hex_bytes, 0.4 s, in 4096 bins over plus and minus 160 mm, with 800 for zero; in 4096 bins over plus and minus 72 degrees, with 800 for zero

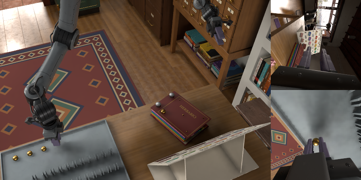R -360 1043 671, 0 100 0, 6 0 -100, 20. L 407 855 1124, 9 8 -99, -9 -99 -9, 29. Base. Camera 1081, -1 73 68, 100 2 0

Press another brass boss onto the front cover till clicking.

A0A76D5458027FB6C0FFC800800800800800800B23800800800
